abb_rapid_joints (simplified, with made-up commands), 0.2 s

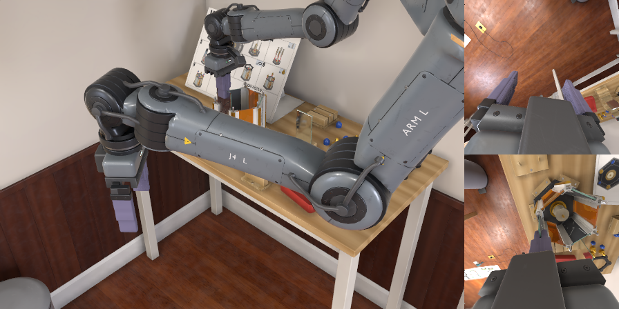R joints 13 14 42 60 -7 -79 5, 389 -589 201, 0 0 -100, -67 -75 0, 2. L joints 16 -6 -21 85 1 -103 21, 496 63 344, 0 0 -100, 0 -100 0, 94. Torso joints 754. Base. Camera 282 712 917, 6 -81 -58, -100 -5 -3
T_ROB_R: MoveAbsJ [13.0,14.4,42.3,60.1,-7.2,-79.2,4.7], v10, fine, tool0;
T_ROB_R: g_MoveTo 1.9;
T_ROB_L: MoveAbsJ [16.4,-6.3,-21.3,85.2,1.1,-102.9,21.1], v10, fine, tool0;
T_ROB_L: g_MoveTo 94.0;
Set_torso [754.1];
Set_base [0.0,0.0,0.0];

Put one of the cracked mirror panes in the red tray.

T_ROB_R: MoveAbsJ [12.0,12.6,43.8,70.1,-8.0,-87.4,4.6], v300, fine, tool0;
T_ROB_R: g_MoveTo 0.0;
Set_base [-0.1,0.0,0.0];
